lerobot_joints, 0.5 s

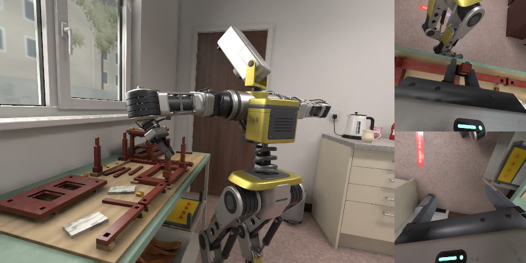R joints 102 87 -84 129 -78 104 -125, 300 -340 245, 0 0 -100, 20 98 0, 110. L joints 96 118 -107 129 117 -101 65, 127 349 156, -39 -51 -77, -79 62 0, 19. Torso joints 380. Base. Camera -620 567 357, 90 -41 -13, -40 -91 5
{"right_j1.pos": 101.5, "right_j2.pos": 87.0, "right_j3.pos": -83.6, "right_j4.pos": 129.1, "right_j5.pos": -78.0, "right_j6.pos": 103.5, "right_j7.pos": -124.9, "right_grip.pos": 100, "left_j1.pos": 95.8, "left_j2.pos": 118.5, "left_j3.pos": -106.6, "left_j4.pos": 129.1, "left_j5.pos": 116.6, "left_j6.pos": -100.8, "left_j7.pos": 64.6, "left_grip.pos": 18, "t1.pos": 379.5, "forward.pos": 0.0, "left.pos": 0.0, "turn_left.pos": 0.0}

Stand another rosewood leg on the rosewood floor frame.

{"right_j1.pos": 101.6, "right_j2.pos": 86.9, "right_j3.pos": -83.6, "right_j4.pos": 129.1, "right_j5.pos": -77.9, "right_j6.pos": 103.6, "right_j7.pos": -124.9, "right_grip.pos": 100, "left_j1.pos": 95.1, "left_j2.pos": 119.0, "left_j3.pos": -107.1, "left_j4.pos": 129.2, "left_j5.pos": 115.9, "left_j6.pos": -99.8, "left_j7.pos": 64.1, "left_grip.pos": 0, "t1.pos": 379.1, "forward.pos": 0.1, "left.pos": 0.0, "turn_left.pos": 0.0}
